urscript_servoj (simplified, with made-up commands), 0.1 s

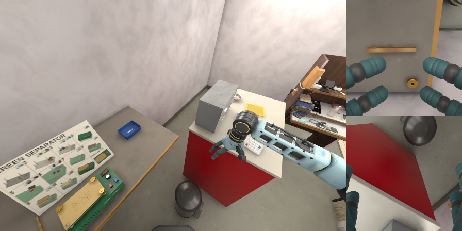R joints 47 61 -56 116 70 -94 -42, 418 -257 255, 0 0 -100, 0 100 0, 112, tips 19 -66 131, 19 66 131, -19 66 131, -19 -66 131. L joints -44 5 69 100 43 -87 -13, 5 564 96, 1 -1 -100, -61 -79 0, 33, tips 19 25 109, 19 -25 109, -19 -25 110, -19 25 110. Torso joints 920. Base. Head 0 43. Camera 134 0 775, 73 0 -68, 0 -100 0
right: servoj([0.8177, 1.0634, -0.9725, 2.0162, 1.2270, -1.6390, -0.7392])
right: rq_move(0)
right: set_thumb([0.019, -0.066, 0.131])
right: set_index([0.019, 0.066, 0.131])
right: set_middle([-0.019, 0.066, 0.131])
right: set_ring([-0.019, -0.066, 0.131])
left: servoj([-0.7632, 0.0838, 1.2110, 1.7460, 0.7533, -1.5189, -0.2236])
left: rq_move(179)
left: set_thumb([0.019, 0.025, 0.109])
left: set_index([0.019, -0.025, 0.109])
left: set_middle([-0.019, -0.025, 0.110])
left: set_ring([-0.019, 0.025, 0.110])
set_torso([0.920])
set_base([0.000, 0.000, 0.0000])
set_head([-0.0004, 0.7513])

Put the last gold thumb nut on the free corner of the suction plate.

left: servoj([-0.7814, 0.0971, 1.2376, 1.6319, 0.7745, -1.4530, -0.3131])
left: set_ring([-0.019, 0.025, 0.109])
